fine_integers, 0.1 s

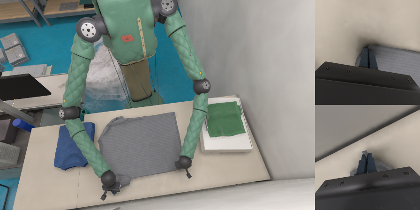R 913 -473 55, 32 -15 -93, -44 -90 -1, 5. L 924 30 24, 0 0 -100, -22 -98 0, 2. Base. Camera 1015 -157 1313, -44 14 -89, 36 93 -3
91260,-47347,5483,29364,-6860,5476,536,92386,3047,2390,31187,-3434,-55,226,0,0,0

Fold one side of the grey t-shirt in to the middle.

91447,-47721,5750,29205,-6995,5703,418,92406,3081,2393,31185,-3437,-68,0,7,-1,1
